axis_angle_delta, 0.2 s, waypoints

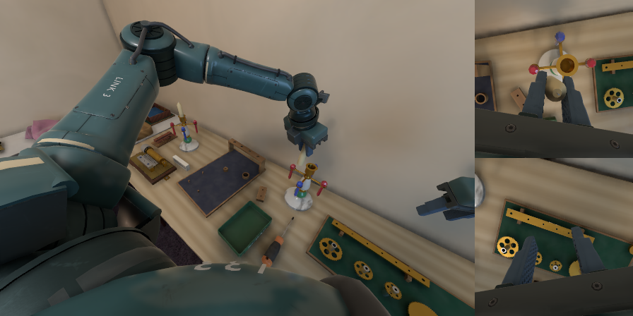R 504 -239 239, 24 9 -97, 34 -94 0, 44. L 544 74 260, 36 -20 -91, -51 -86 -1, 19. Base. Head 32 42. Camera 100 45 577, 63 40 -67, 54 -84 0

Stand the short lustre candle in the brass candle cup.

right position: 0.0 0.0 0.0
left position: 0.0 -1.7 0.2; rotation: -0.77 -0.61 -0.18 0.2; gripper: 0.0
base: 0.0 0.0 0.0
